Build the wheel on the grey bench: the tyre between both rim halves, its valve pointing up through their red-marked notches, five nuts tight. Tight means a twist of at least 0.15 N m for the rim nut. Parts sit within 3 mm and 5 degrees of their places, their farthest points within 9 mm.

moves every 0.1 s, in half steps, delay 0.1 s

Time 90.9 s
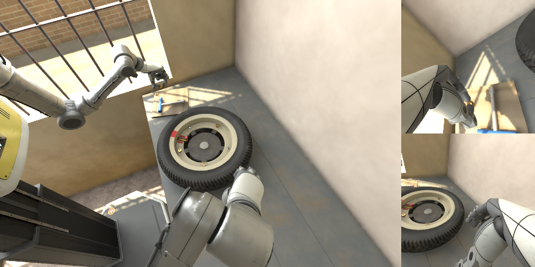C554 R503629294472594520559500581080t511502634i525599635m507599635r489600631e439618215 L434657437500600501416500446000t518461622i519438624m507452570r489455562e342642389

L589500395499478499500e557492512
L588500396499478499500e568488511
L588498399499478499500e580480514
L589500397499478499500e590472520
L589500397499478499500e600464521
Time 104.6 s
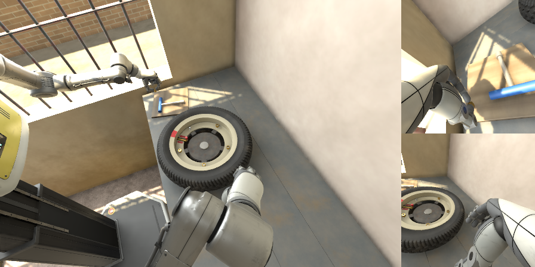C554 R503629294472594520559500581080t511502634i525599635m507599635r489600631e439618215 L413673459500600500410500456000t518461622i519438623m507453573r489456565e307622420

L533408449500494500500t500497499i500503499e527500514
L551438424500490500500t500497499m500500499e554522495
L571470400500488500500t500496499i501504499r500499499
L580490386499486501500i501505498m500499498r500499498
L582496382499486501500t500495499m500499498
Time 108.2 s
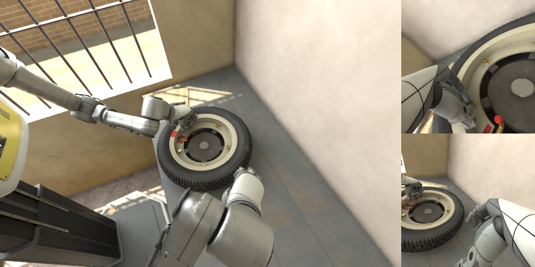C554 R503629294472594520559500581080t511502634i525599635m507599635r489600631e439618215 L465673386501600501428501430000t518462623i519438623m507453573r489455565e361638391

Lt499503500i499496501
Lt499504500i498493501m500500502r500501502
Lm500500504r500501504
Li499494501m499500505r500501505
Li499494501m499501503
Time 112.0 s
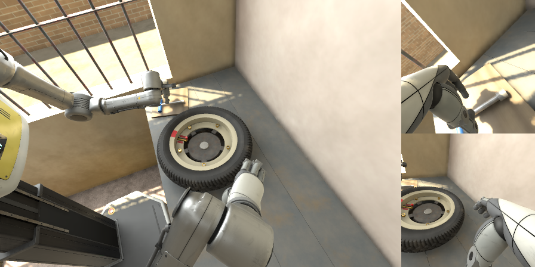C554 R503629294472594520559500581104t506462616i525640613m507641614r489638613e439618215 L434678440500600500507500400014t516470622i518428624m507453580r489456571e349639396

hold
L500502500
L500514500
L500526500
L500532500
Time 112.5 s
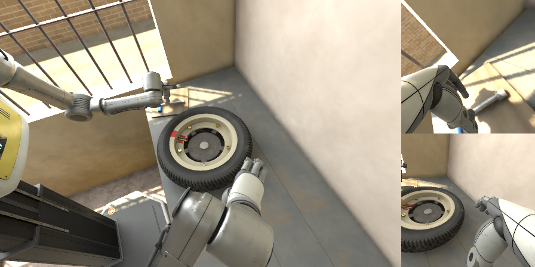C554 R503629294472594520559500581104t506461615i525643612m507643612r489644608e439618215 L434681440500600500507500400014t516470622i518428624m507453580r489456571e350639396

L500532500
L499528499
L497522500
L497512500
L497504500
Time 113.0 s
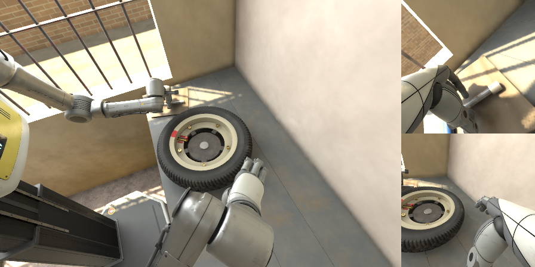C554 R503629294472594520559500581104t506461615i525643612m507643612r489644608e439618215 L435688440500600500507500400014t516470622i518428624m507453580r489456571e350640394

hold
Lt500499501i500502500
Lt501496501i501505500
hold
Lt501495500i501505500
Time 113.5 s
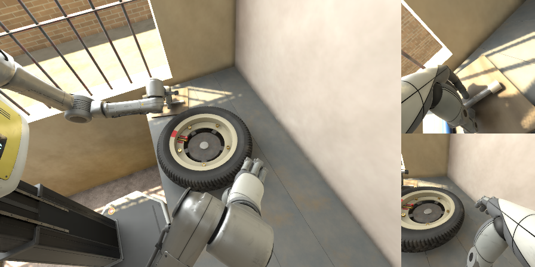C554 R503629294472594520559500581104t506461615i525643612m507643612r489644608e439618215 L434688440500600500507500400008t517467623i519432624m507453580r489456571e349640394

Lt501494500i500505500
Lt501494500i500505500
Lt501495500i500505500
Lt500499500i501505500
Lt500495498i501505497m500500499
Lt501489495i502510494m500500497r500500497
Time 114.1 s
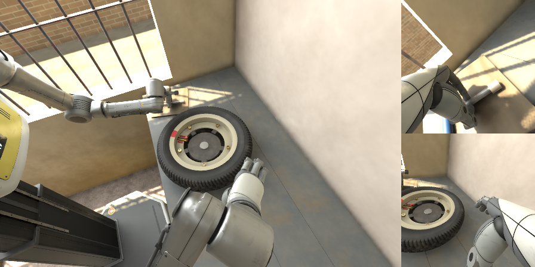C554 R503629294472594520559500581104t506461615i525643612m507643612r489644608e439618215 L434688440500600500507500400001t518462623i519437625m507453580r489456571e349640394

Lt502484493i503513492m500500496
Lt501485494i502513493r500500497
Lt501485494m500500497r500500497
Lt501486495m500500497r500500497
Lt501486495m500500497r500500497
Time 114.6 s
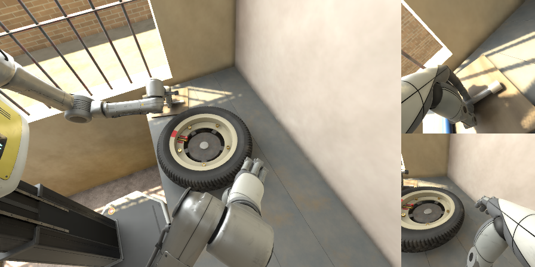C554 R503629294472594520559500581104t506461615i525643612m507643612r489644608e439618215 L434688440500600500507500400000t518460622i519438623m507453574r489456566e349640394

Lt501486495m500500497r500499497
Lt501486494m500500497r500499497
Lt501486494m500500497r500499497
L499496499t501486494m500500497
Lt501486495m500499498r500499498
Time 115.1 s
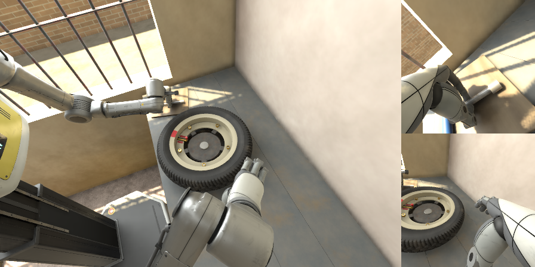C554 R503629294472594520559500581104t506461615i525643612m507643612r489644608e439618215 L434688440500600500507500400000t518460622i519438623m507453569r489455561e349640394

Lt501486495m500499498
L500498500t501486495m500499499
Lt501486494
L499496499t501486494
L497490500t501486494e503496508
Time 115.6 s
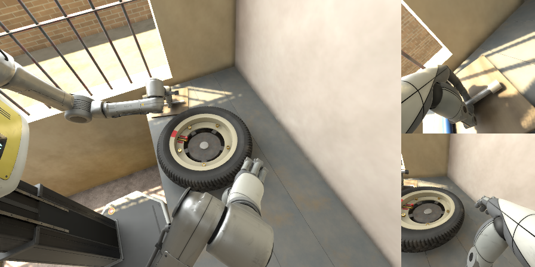C554 R503629294472594520559500581104t506461615i525643612m507643612r489644608e439618215 L435688440500600500507500400000t518460622i519438623m507451568r489454560e350640394

L497482500t501486494e505496510
L497476500t501486495e506498505
L497472500t501486495e507498504
L499466501t501486494e507496507
L501462496500504503500t501486494e510496509
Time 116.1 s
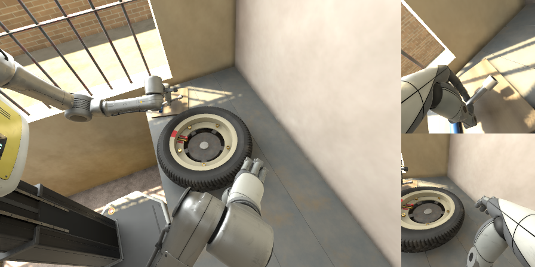C554 R503629294472594520559500581104t506461615i525643612m507643612r489644608e439618215 L435682440501600500507500400000t518460622i519438623m507451568r489454560e349639396

L504460487499512507500t501485494
L509450476501522514500t501486494
L514436464501534520500t501490496i502509496
L517422455502542524500t501490496
L519414453505544527500t499501502i499498503m500501513r500503511e537478534
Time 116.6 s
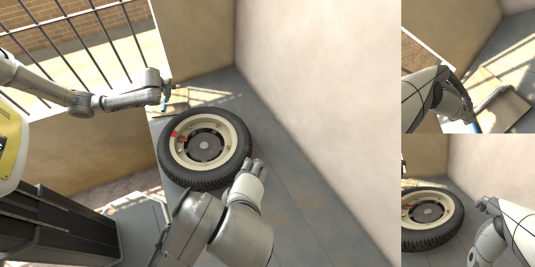C554 R503629294472594520559500581104t506461615i525643612m507643612r489644608e439618215 L437666433487599503482501402000t519454620i521444621m507451568r489454560e353637400

L521412448507548528500t500499502i499500503
L520416443510552528500i499502501r500501509
L516438450509544525500t501495498i501505498m500500501r500499502
L506470476505524513500m500500496r500500497
L498492496500506503500t500496498i500504498r500500497
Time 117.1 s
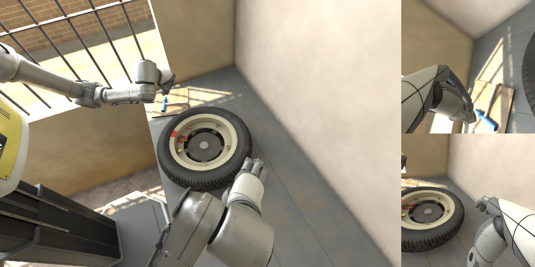C554 R503629294472594520559500581104t506461615i525643612m507643612r489644608e439618215 L441648421471594520446501416000t519455622i520443624m507453577r489456569e362632407

Lm500500497r500500497
L499500501m500500497r500499497
Lt501497499i501503499
hold
Li501502499
L495508512497492494500t500500499i500500499m500500501r500500501
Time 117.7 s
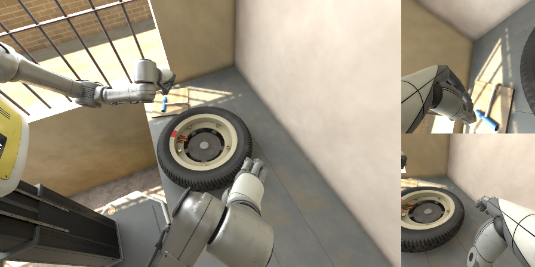C554 R503629294472594520559500581104t506461615i525643612m507643612r489644608e439618215 L441649421471594519447501415000t519455622i520443624m507453574r489456566e362632406

L493520526494480489500t499508500i499493500m500500502r500501503
L490536543491466481500t498514500i498486500m500501504r500501505
L491548557489454471500t498514500i498486500m500501504r500501505
L487560561489450468500m499500504r500500503
L485564557493452469500i499498500
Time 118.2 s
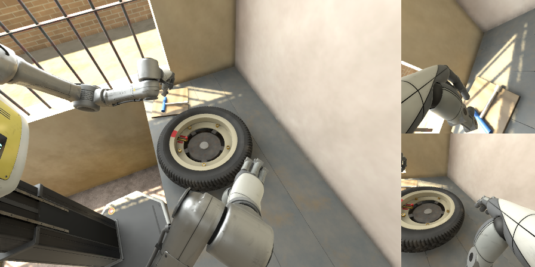C554 R503629294472594520559500581104t506461615i525643612m507643612r489644608e439618215 L440660432486599503478500403013t516470622i518428623m507454579r489457571e357635401

L489568544498462476500t500501500e481512480
L493568529502474483500e485508486
L495562514502486489500e490506488
L496550504501494496500e494504492
L497530500
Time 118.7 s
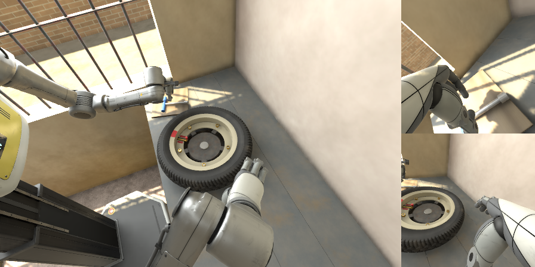C554 R503629294472594520559500581104t506461615i525643612m507643612r489644608e439618215 L439677439499600500500500400014t516471622i517427624m506453580r489457572e353638397

hold
hold
L500514500
L499528501
L499532501
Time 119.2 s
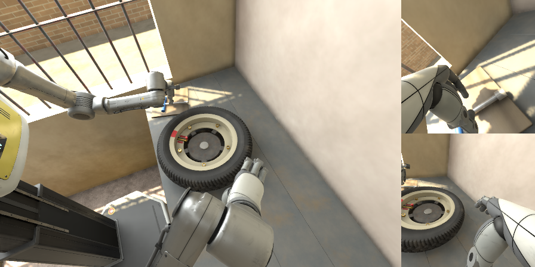C554 R503629294472594520559500581104t506461615i525643612m507643612r489644608e439618215 L440682439499600500500500400014t516471622i517427624m506453580r489457572e353638396

L499530501
L497526500
L497522500
L497512500
hold
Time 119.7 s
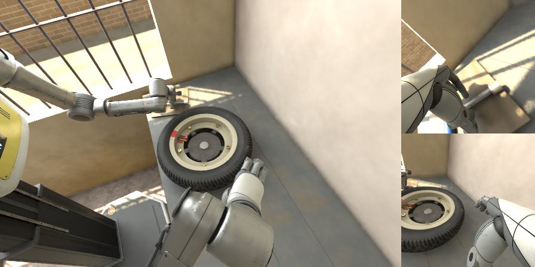C554 R503629294472594520559500581104t506461615i525643612m507643612r489644608e439618215 L440689440499600500500500400014t516471622i517427624m506453580r489457572e353639395

hold
Lt500497500i500503500
Lt501495500i501505500
hold
Lt501495500i501505500
Lt501496500i500505500
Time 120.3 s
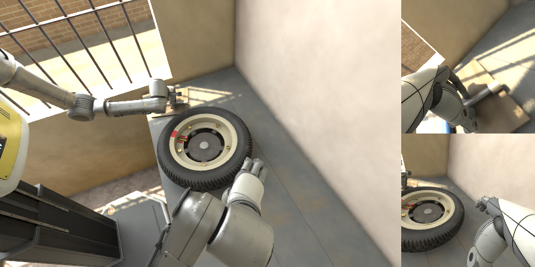C554 R503629294472594520559500581104t506461615i525643612m507643612r489644608e439618215 L440688440500600500500500400007t517466622i519432624m506453580r489457572e353639395

Lt501496500i500505500
Lt501496500i500505500
Lt501496500i501505499
Lt500499500i500501499
Lt500494498i501507497m500500499r500500498
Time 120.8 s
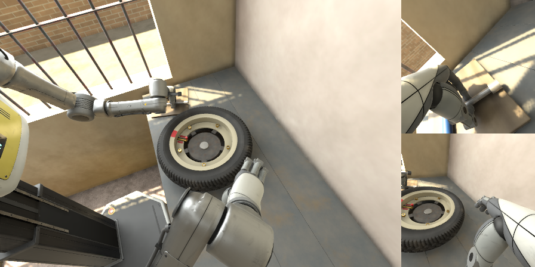C554 R503629294472594520559500581104t506461615i525643612m507643612r489644608e439618215 L440688440500600500500500400000t518461622i519438624m506453578r489457570e353639395

Lt501488495i502513493m500500497r500500497
Lt501483493i503517491m500500496r500500497
Lt501483493m500500497r500500497
Lt501483493m500500497r500500497
Lt501483493m500500497r500500497
Lt501483493m500500497r500500497
Lt501483493m500500497r500499497
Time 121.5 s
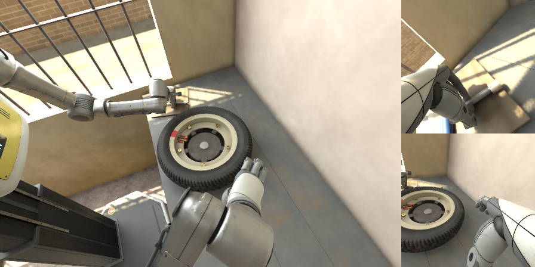C554 R503629294472594520559500581104t506461615i525643612m507643612r489644608e439618215 L440689440500600500500500400000t518460622i519438623m507453573r490457566e353639395

L500496500t501484493m500500497r500499497
L500490500t501484493m500500497r500499497
L497482500t501483493m500499497
L497478500t501483493r500499498
L497474500t501483493m500499499r499498499
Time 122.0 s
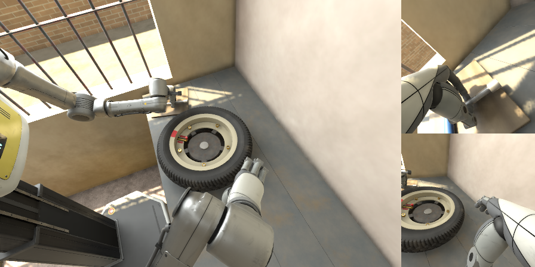C554 R503629294472594520559500581104t506461615i525643612m507643612r489644608e439618215 L440686439500600500500500400000t518460622i519438623m507452568r489455561e353639395

L499470501t501483493m500499499
L499472501t501483493
L499476501t501483493
L499482499t502483493
L499490499t502483493
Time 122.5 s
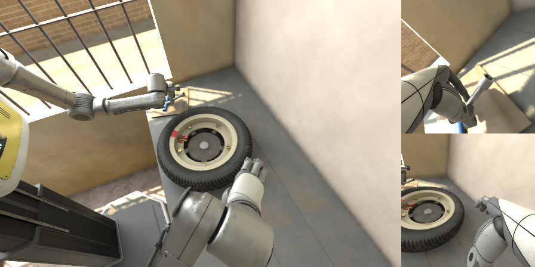C554 R503629294472594520559500581104t506461615i525643612m507643612r489644608e439618215 L440680440500600500500500400000t518460622i519438623m507451567r489453560e353638396

Lt502483493
Lt502483492
Lt502483492
L497500500t502483492
L497508500t502483493e499498507
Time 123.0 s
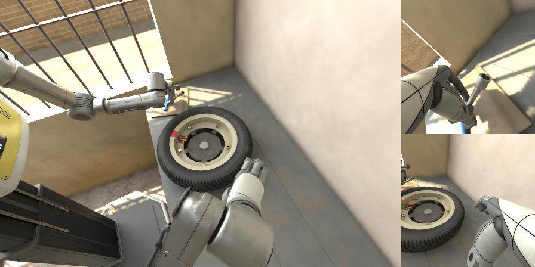C554 R503629294472594520559500581104t506461615i525643612m507643612r489644608e439618215 L440680440500600500500500400000t518460622i519438623m507451567r489453560e353638396

L497516500t502483493
L497522500t502483493
L497524500t502483492
L497524500t502483492
L497520500t502483493
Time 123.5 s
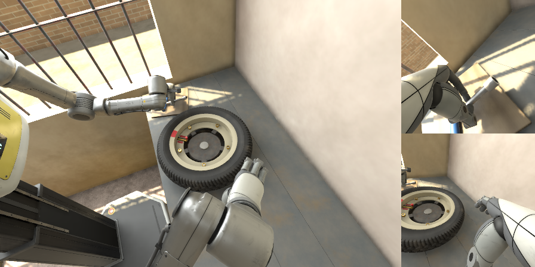C554 R503629294472594520559500581104t506461615i525643612m507643612r489644608e439618215 L440685440499600500500500400000t518460622i519438623m507451567r489453560e353638396

L497514500t502484493
L497508500t501492497i502508497
Lt500500499i500499500
L497502500t500501500
Li499499500
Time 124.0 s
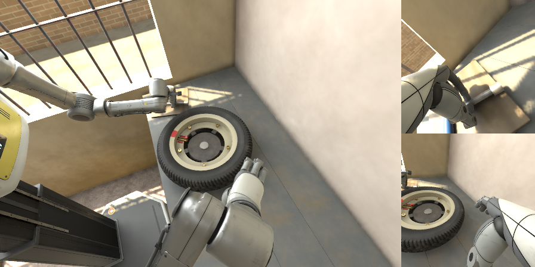C554 R503629294473594520559500581104t506461615i525643612m507643612r489644608e439618215 L440688440500600500500500400000t518461622i519438624m507451567r489453560e353639395

Lt500501500i500499500
Lt500501500i500499500
Lt499505500i499495500m500500501
Lt499507500i499493500m500501506r500502505
Lt499505500i499495500r501503507
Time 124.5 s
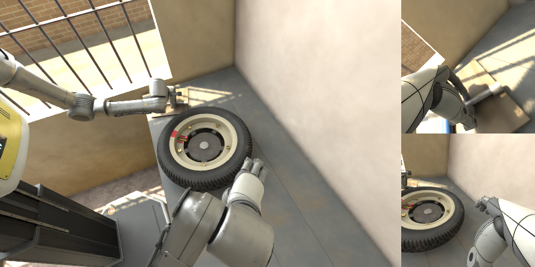C554 R503629294472594520559500581104t506461615i525643612m507643612r489644608e439618215 L440688440500600500500500400008t517466622i518432624m507452569r489454562e353639395

Lm500500506r501503507
L494498500m500500506r500501506
L489496500m500500506r500500504
L482494499i500501500m500501504
L476496500m500500502
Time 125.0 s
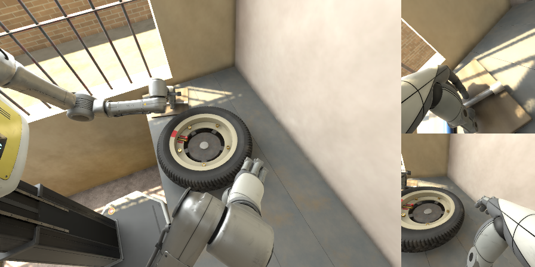C554 R503629294472594520559500581104t506461615i525643612m507643612r489644608e439618215 L438688440500600500500500400011t517469622i518430624m507453579r489457571e351639395

L477500501m500500501
L485502502
L492504500
hold
L497500500
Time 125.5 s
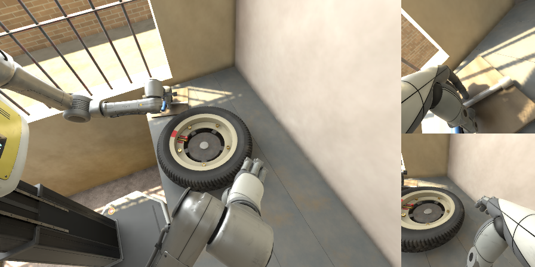C554 R503629294472594520559500581104t506461615i525643612m507643612r489644608e439618215 L435688440500600500500500400011t517469622i518430624m507453580r489456571e348639395

Lt500499500i500502500
Lt501496500i501505500
hold
Lt501496500i501505500
Lt500496500i500505500
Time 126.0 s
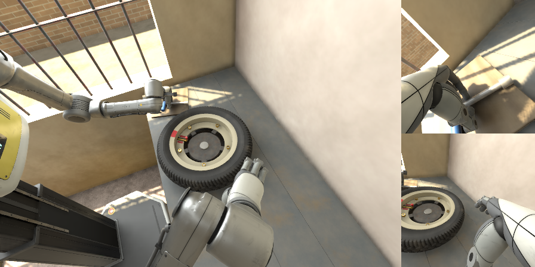C554 R503629294472594520559500581104t506461615i525643612m507643612r489644608e439618215 L434688440500600500500500400004t517464622i519435624m507453580r489456571e348639395

Lt501496501i499500500
Lt501496500
Lt500498499i501504498
Lt501492496i502512495m500500498r500500498
Lt501486494i503517492m500500496r500500497
Lt501484493i503517491r500500497
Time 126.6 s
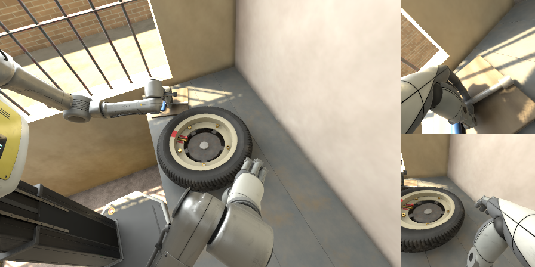C554 R503629294472594520559500581104t506461615i525643612m507643612r489644608e439618215 L435689440500600500500500400000t518461622i519438623m507453578r489456570e348639395

Lt501484494i503516492m500500497r500500497
Lt502484494m500500497r500500497
Lt501484494m500500497r500500497
Lt502484494m500500497r500499497
Lt502484493m500500497r500499497
